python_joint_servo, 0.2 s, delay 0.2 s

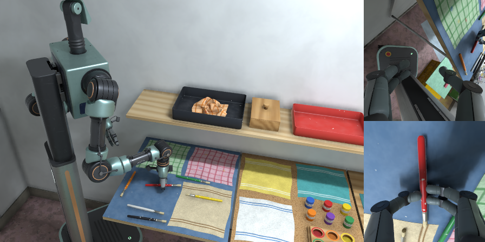R joints -22 12 111 12 -89 -58, 297 -289 786, 0 0 -100, 47 88 0, 7, tips 0 -13 129, 12 11 130, -12 10 130. L joints -48 -7 126 31 -74 80, 186 93 834, 14 -54 -83, 1 -84 55, 59, tips 0 39 146, 12 -38 146, -12 -38 146. Torso joints 810. Base. Camera -216 -1330 1975, 42 71 -56, 87 -49 2
right.servo_j([-0.377, 0.217, 1.931, 0.201, -1.549, -1.006])
right.gripper.move(0.007)
right.move_thumb(0.000, -0.013, 0.129)
right.move_index(0.012, 0.011, 0.130)
right.move_middle(-0.012, 0.010, 0.130)
left.servo_j([-0.844, -0.114, 2.199, 0.533, -1.284, 1.399])
left.gripper.move(0.059)
left.move_thumb(0.000, 0.039, 0.146)
left.move_index(0.012, -0.038, 0.146)
left.move_middle(-0.012, -0.038, 0.146)
torso.move(0.810)
base.move(0.000, 0.000, 0.000)

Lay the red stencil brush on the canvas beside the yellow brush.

right.servo_j([-0.374, 0.252, 1.987, 0.234, -1.602, -0.981])
right.gripper.move(0.004)
right.move_thumb(0.000, -0.012, 0.128)
right.move_index(0.012, 0.009, 0.129)
right.move_middle(-0.012, 0.008, 0.129)
left.servo_j([-0.844, -0.115, 2.199, 0.532, -1.284, 1.398])
base.move(0.000, 0.000, -0.001)
